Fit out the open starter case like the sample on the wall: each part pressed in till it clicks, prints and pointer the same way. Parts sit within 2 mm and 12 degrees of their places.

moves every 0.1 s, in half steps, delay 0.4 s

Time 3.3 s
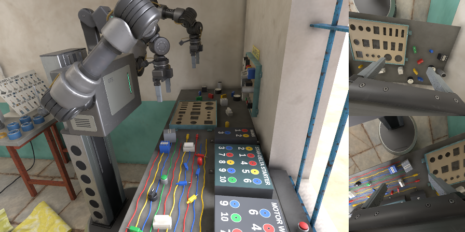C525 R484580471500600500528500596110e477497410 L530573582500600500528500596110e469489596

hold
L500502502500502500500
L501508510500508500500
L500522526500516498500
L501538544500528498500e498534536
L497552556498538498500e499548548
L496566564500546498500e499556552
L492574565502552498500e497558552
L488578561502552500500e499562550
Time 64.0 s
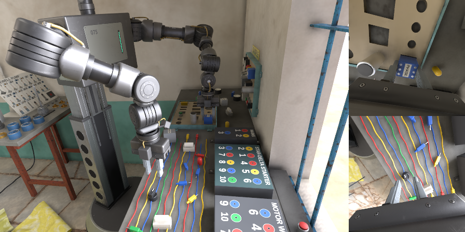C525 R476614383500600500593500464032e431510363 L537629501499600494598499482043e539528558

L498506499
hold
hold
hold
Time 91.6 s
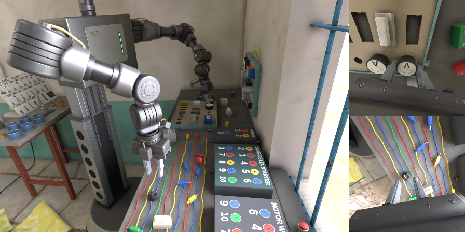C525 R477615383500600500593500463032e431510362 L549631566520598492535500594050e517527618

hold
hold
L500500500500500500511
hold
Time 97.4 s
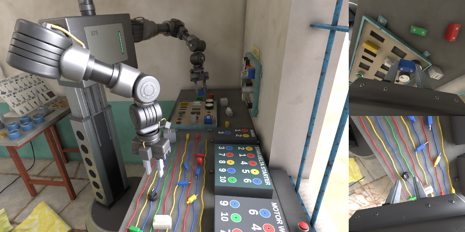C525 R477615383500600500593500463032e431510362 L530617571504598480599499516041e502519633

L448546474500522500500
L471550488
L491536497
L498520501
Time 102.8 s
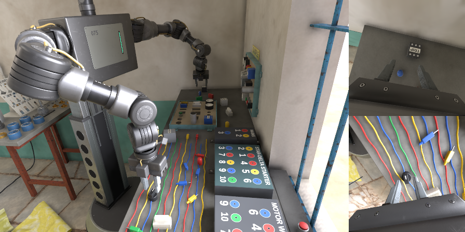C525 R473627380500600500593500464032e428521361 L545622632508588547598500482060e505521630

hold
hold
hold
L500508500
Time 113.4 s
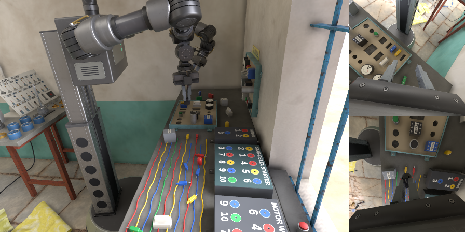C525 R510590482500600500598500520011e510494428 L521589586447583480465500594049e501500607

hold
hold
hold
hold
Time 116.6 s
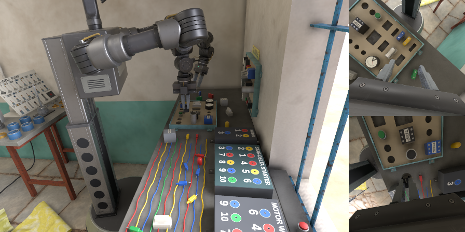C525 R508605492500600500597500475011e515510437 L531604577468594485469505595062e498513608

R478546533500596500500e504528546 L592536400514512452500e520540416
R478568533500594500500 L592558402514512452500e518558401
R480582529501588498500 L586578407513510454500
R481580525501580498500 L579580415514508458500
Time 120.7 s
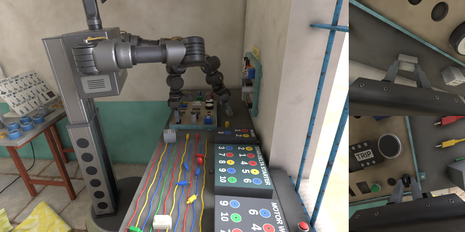C525 R497627506500600500482500402021e517530455 L572629531540591504491500600041e504539568

R463502378499480502528 L418486574499602502500e458460657
R467506396499482502500 L416496575497602501500e453476634
R478512427497488501500 L413500576499602502500e452478613
R487516462498494499500 L415498579500602500500e456476587
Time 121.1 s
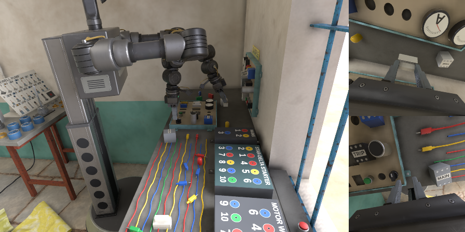C525 R492619490501600500492501400043e517524438 L564615540539591488531499595041e502526597

R494516485 L414502581500604500500e461476567
R499508496 L420512576497596501500e468492552
L429534567499582502500e482514530
R502500501 L447546552499564502500e492532516
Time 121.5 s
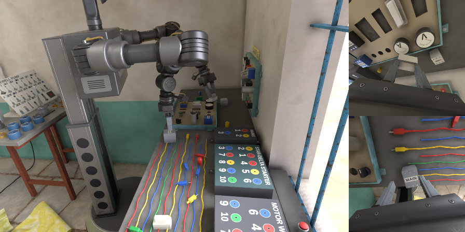C525 R487620472500600501502501400064e515525425 L549614553525591468579500561041e495522616

L469546530500538500500e499534504
L487534513e499528502
L495518503
L498508499
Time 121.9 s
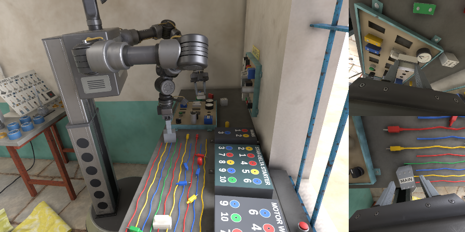C525 R486622470500600500503500400064e515528424 L533617568500591459600500500041e488520627

hold
hold
hold
hold
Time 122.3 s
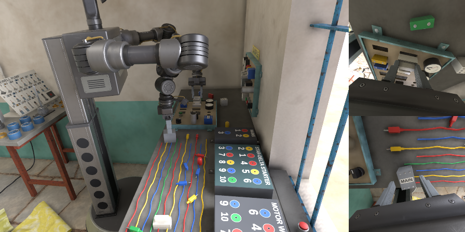C525 R486622471500600500503500400064e515527424 L529624572493591460599500483041e488526628

hold
L500498500
hold
L500498500
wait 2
R498508499 L499504502497502501500
R496518501 L501506503493502502500
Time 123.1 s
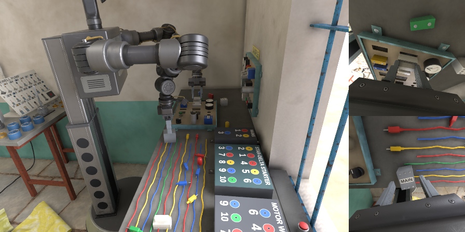C525 R486623470500600500503500400064e515528424 L529624572494591460599500483041e488526628

R496528501500498500500 L501506503
R497532501 L501504503
R500530500 L500508500
R500524500500500500468 L498514499
R500514500 L498524499
L500530500
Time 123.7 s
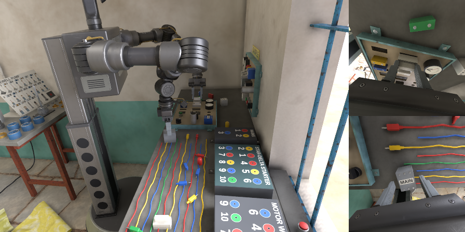C525 R486626471500600500503500400064e515531424 L530625572492590457598500483041e488527628

L500530500
L500524500
L500514500
L500502500
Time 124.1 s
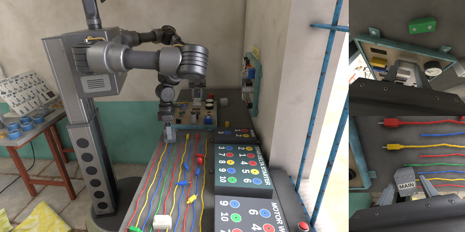C525 R485631471500600500504500400060e514536424 L530627572493590457598500483041e488529628

L500500500
L500498500
hold
hold
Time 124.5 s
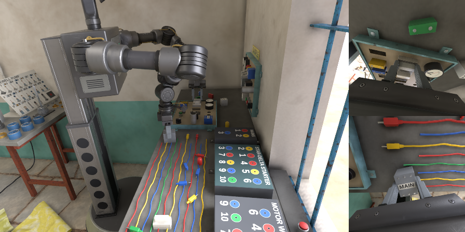C525 R485631471500600500504500400043e514536424 L529628572493590457598500483041e488530628

L500500500500500500510
hold
hold
hold
R500492500 L500492500
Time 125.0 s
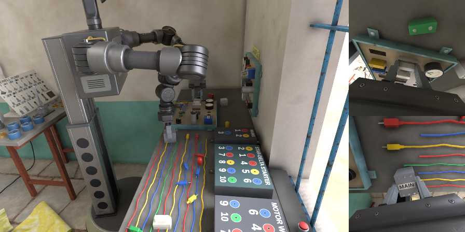C525 R486631471500600500504500400043e514536424 L529628572493590457598500483041e488529628

R500480500 L500482500
R507452511500502500500e507450511 L508468509503508497500
R519420532500504500500e506418525 L519458525505520491500
R534400562500506500500e506398544 L539464547511536485511e513464481
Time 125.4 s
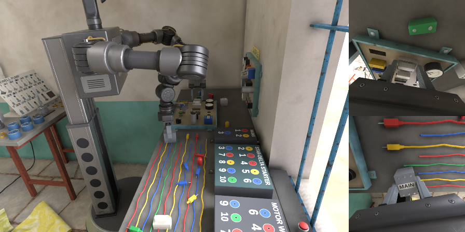C525 R486631471500600500504500400043e514536424 L530628572493590457598500483051e488529628

R550400589500508500500e502400562 L559482570520552479500e522484461
R563424608500510500500e502428575 L571498583527564477500e531494445
R569458616500510500500e501464585 L580504590531568477500e539504435
R567484615502510501500e502492589 L578512589535566478500e533518433
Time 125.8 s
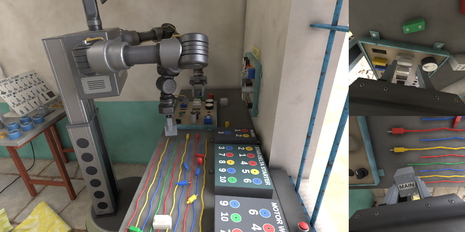C525 R488620474500600500502500400043e515527426 L532621575493591460596496474051e488525628

R567496615502510501500e499502592 L571526583536560480500e533536433
R567500615501510498500e495506597 L556534567532548485500e527546439
R567500615501510498500e491508602 L536534544522530492500e515544454
R564510612501510498500e485518602 L518526523512514496500e508534475
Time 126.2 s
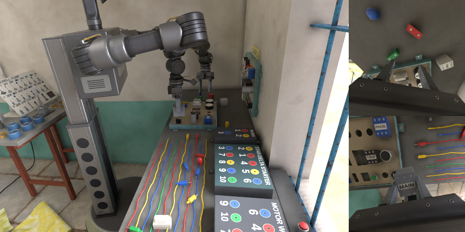C525 R500607496500600499495499400043e516512441 L547620592494598480575491435062e494523619

R562528605501510498500e480530603 L505516510
R547552581501508498500e482548587 L501506503
R530572550501506498500e486558561
R516574522e493554534 L499500497500500500500
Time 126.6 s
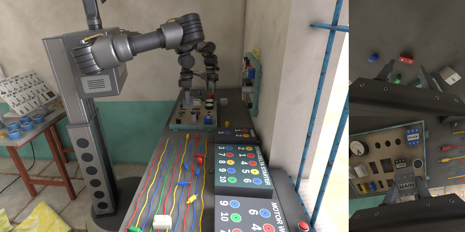C525 R514607519499600500488500401043e515513460 L556626603499600499553499415062e499530607

R507558504e499540515
R501534496e501524503
R499516497e502510501
hold
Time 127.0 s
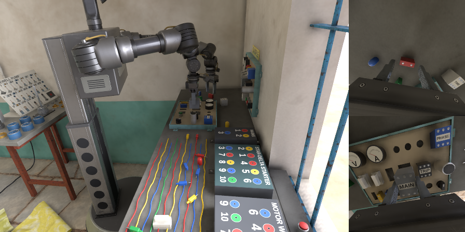C525 R522619534499600500483500401043e511524480 L557628604500600500552500415062e499533606

hold
L500500500
hold
hold
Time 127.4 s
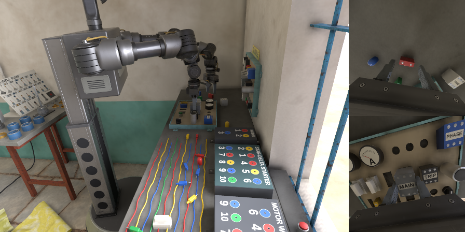C525 R523624534500600500483500401043e510527480 L557628604500600500552500415062e499533606

R498502499 L500506500
R498506499 L500514500500502500500
R498512499 L499524497
R498516499 L499528497
R498522499 L500526500
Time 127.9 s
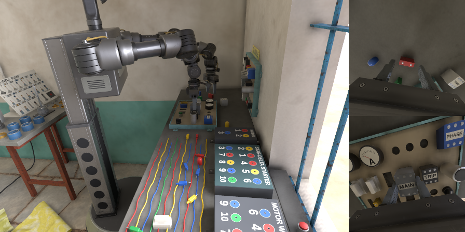C525 R523624534500600500483500401043e510527480 L557628604500600500552500415062e499533606

R500528500 L500520500500500500468
R500524500
L502506501
R501512498
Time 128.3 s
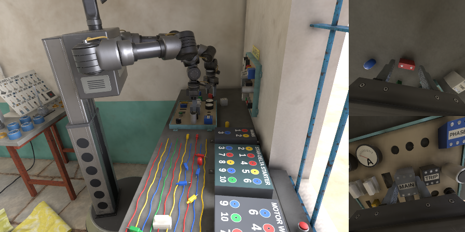C525 R522627534500600500483500401043e510529480 L557633604500600500552500414062e500536604

R501500498
R501498498
hold
R501498498500498500500
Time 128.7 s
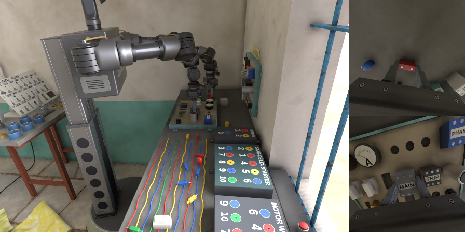C525 R522628534500600500483500401043e510530481 L556634604500600500552500414041e500539603

hold
hold
R500498500500500500500
hold
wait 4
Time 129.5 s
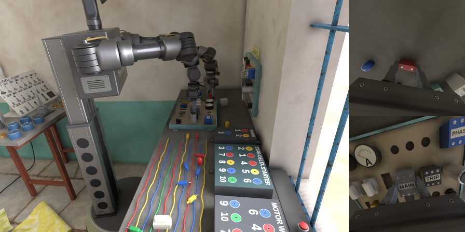C525 R522628534500600500483500401043e510530481 L557634604500600500552500414041e500538603

hold
hold
R500500500500500500510
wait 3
R502498501 L500502500
R502486501499498502500 L498488499
R503470497499500502500 L493466496500496500500
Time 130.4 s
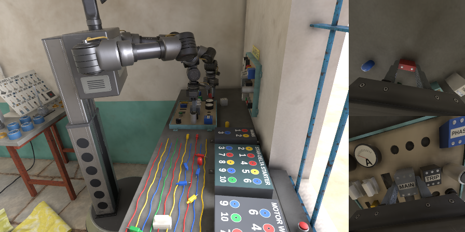C525 R522628534500600500483500401053e510530481 L557634604500600500552500414041e500538603

R511450487498504499500 L472430484500484500500
R525446470497512497487 L445412469500472500500
R549460447496524494500 L413424450500458500500
R571482427492534491500 L392454439500446500500e458466581
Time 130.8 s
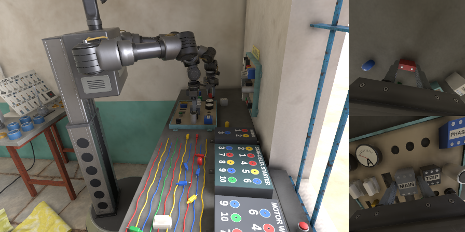C525 R523626534500600500484500401053e510529481 L557633604500600500552500414041e500538604

R586498413491540489500 L382480431499440502500e464486564
R592502408492542487500 L381494428499436502500e475488542
R591504406494544487500 L378504430499436502500e484500524
R589506410494542485500 L385506434499440502500e492508512
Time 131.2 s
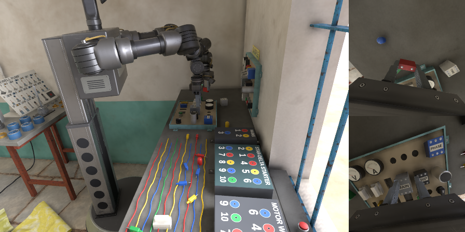C525 R529617526502600497472498404040e512523476 L544618597501600500569500428041e494526618

R584530414494540485500 L404528447499452504500e500530500
R575544426496534488500 L434544463499466502500e506538494
R553548450497524491500 L465550480499482502500
R528538472497514495500 L485542493
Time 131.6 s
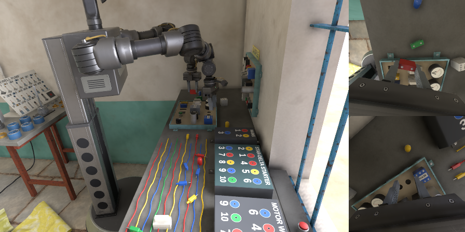C525 R548618508509599491445497416040e514523467 L521617583501600501593499463041e489523627

R509520491 L498522499
L498510499
R497502501 L498502499
hold
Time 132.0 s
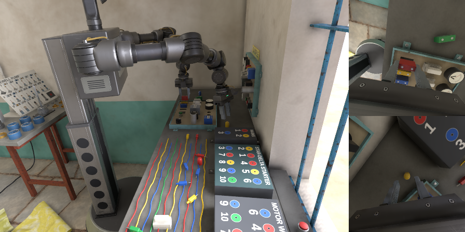C525 R561625495513598486429499430040e515530464 L509625576500600500599500483041e489530627

hold
hold
R500500500 L500500500
R498506499 L499502497
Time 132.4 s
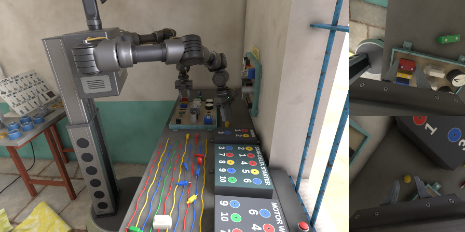C525 R561627494514598485428500431040e515532464 L509627576500600500599500483041e489532627

R498514499501500498500 L499506496500502500500
R498524499 L501514498
R500530500 L500518500
R500528500 L500524500
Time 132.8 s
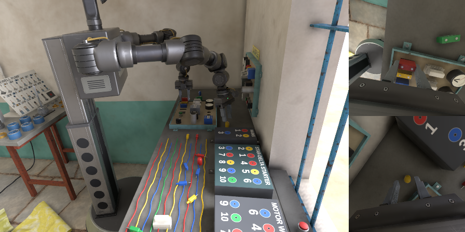C525 R561627494514598485428500431040e515532464 L509627576500600500599500483041e489532627

R499520502500500500469 L500526500
R500510500 L500522500
L498522499500500500500
L498512499
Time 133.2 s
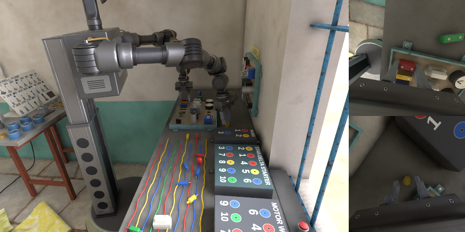C525 R561633494515598485428500431040e515536465 L509631576500600500598500482041e489535626

L498500499
L498496499
hold
hold
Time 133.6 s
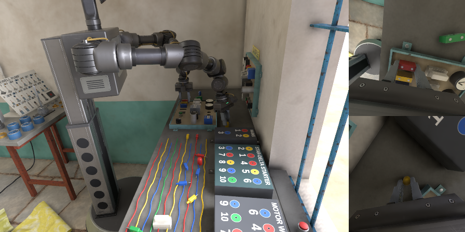C525 R561634494515598485428500431019e514537465 L509631576500600500598500482041e489535626

L500500500500500500500
hold
hold
hold
L500500500500500500510
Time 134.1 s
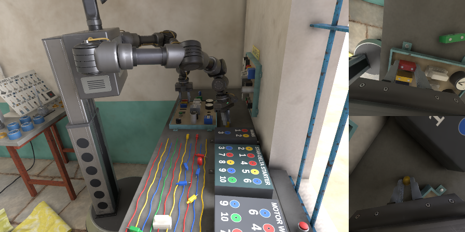C525 R561634494515598485428500431018e515537465 L509631576500600500598500482041e489535626

hold
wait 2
L501498498
R500492500 L500488500
R497476501 L501474503
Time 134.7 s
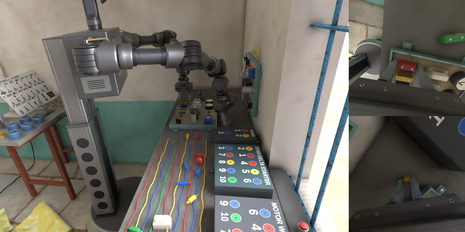C525 R561634494515598485428500431018e515537465 L509631576500600500598500482051e489535626

R487442519500502500500 L517456512500492500500
R471414543 L534446524500484500511
R451420572500504500500 L559456543500472500500
R437448595499506502500e482454568 L581480561500464500500
R432498604499506502500 L592508567500460500500
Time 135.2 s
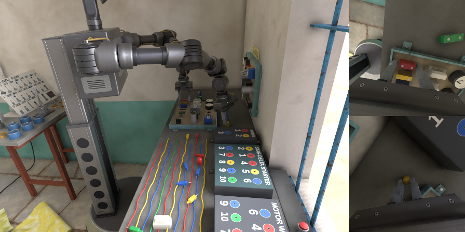C525 R561632494515598485428500431018e515536465 L509629576500600500598500482051e489533627

R434536602497506501500 L588526565500462500500
R449552578 L564534547500472500500
R468544546500502500500 L540532526501482498500
R485526518503502499500 L516522510
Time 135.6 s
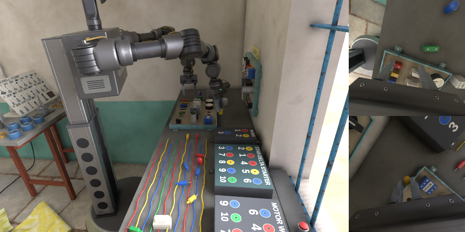C525 R552618507514598485426501433018e514526470 L520621584500600500600500499062e488528629

R494514504 L506512502
L501504498500500500500
hold
hold
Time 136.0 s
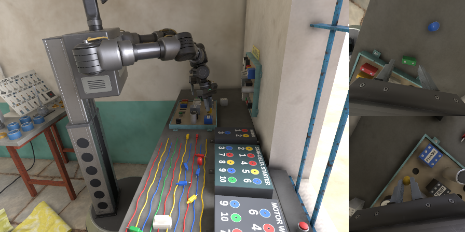C525 R542626523513598484424499435018e508531486 L534626594500600500598501520062e489532627

hold
hold
L500500500
hold
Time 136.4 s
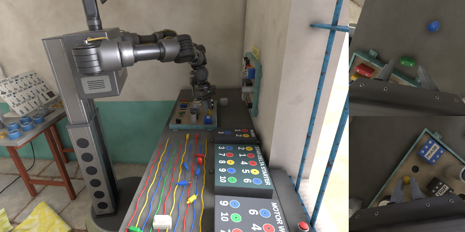C525 R541627524514598484424500435018e508533486 L534628594500600500598500521062e489534626

R498502499 L500506500
R497506501 L500512500
R497510501 L500522500e504506493
R500516500 L501526498
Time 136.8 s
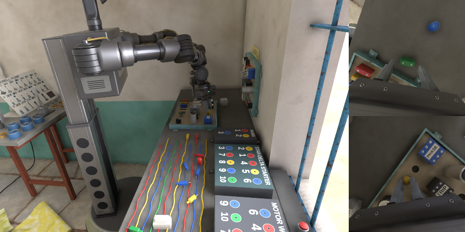C525 R541627524514598485424500435018e508533486 L534628594500600500598500521062e489534626

R500522500 L501526498
R500528500 L500522500500502500468
R500524500 L500514500
R500524500
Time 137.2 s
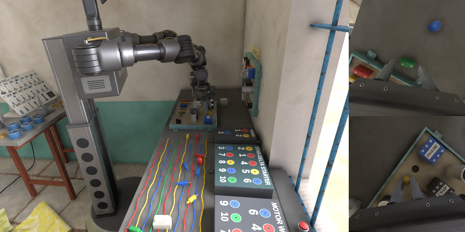C525 R541629524514598484424500435018e508534486 L534631594500600500598500521062e490535625

R500514500
R500502500
R500498500
hold
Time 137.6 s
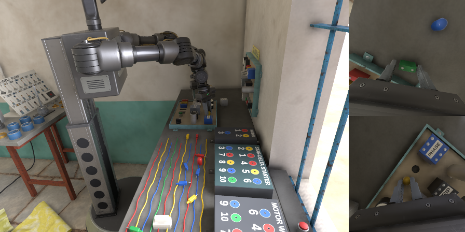C525 R541631524514598484424500435018e507536487 L534634594500600500598500520047e490537624

hold
R500498500499500502511
hold
hold
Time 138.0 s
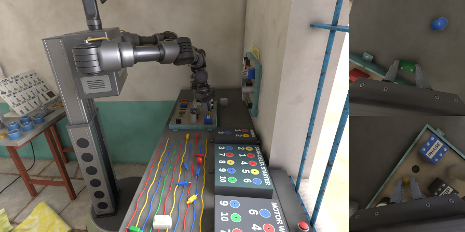C525 R541631524514598484424500435018e507536487 L535634594500600500598500520041e490537624

hold
R500494500 L500496500
R499480496 L500484500
R497462484 L494458492500502500500
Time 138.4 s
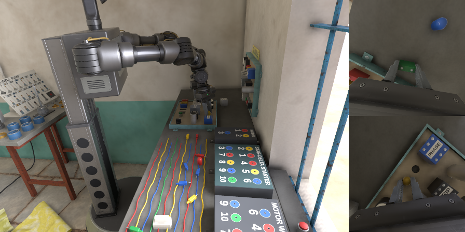C525 R541631524514598484424500435028e507536487 L535634594500600500598500520041e490537625

R490446454502502501500e529442438 L480426470500506500500
R482448420504504501511e537430403 L462412443500514500500e499438502
R474468388507504504500e539444372 L443430413502520501500e509442486
R469490372506504506500 L427460396502526501500e520448467
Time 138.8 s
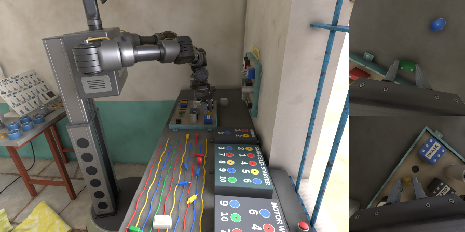C525 R541628524513598484424500435029e508534486 L535632594500600500598500520041e490536625

R471500366506504506500 L424486388499528502500e525472451
R470502368506504506500 L424496388499528502500
R468502369506504506500 L423504390499526502500
R470496370507504504500e487488355 L432508399500524500500
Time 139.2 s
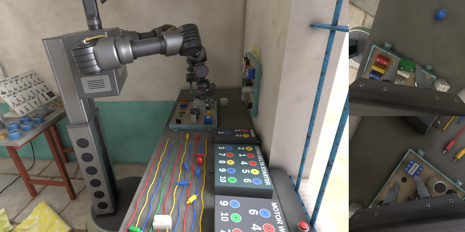C525 R536620504511599487422501437040e515522462 L524618579501600500600499507041e491524623

R469500365504504506500e477490360 L446534423500520500500
R469500367504504506500e466492362 L464550450499512502500
R470502370504504506500e455498363 L482550477
R472500370506504506500e444496365 L496534494498502499500
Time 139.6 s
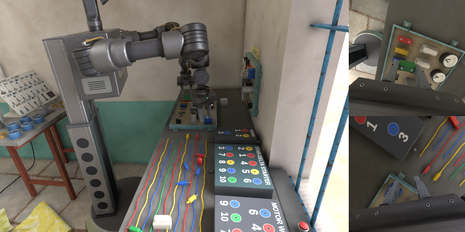C525 R531620477508599492421501439040e516520432 L509618557500600500599500489041e498523610

R470500370506504506500 L500518500
R468506369504504506500 L500508500
R470516374505504504500
R477528393505504504500e427538408
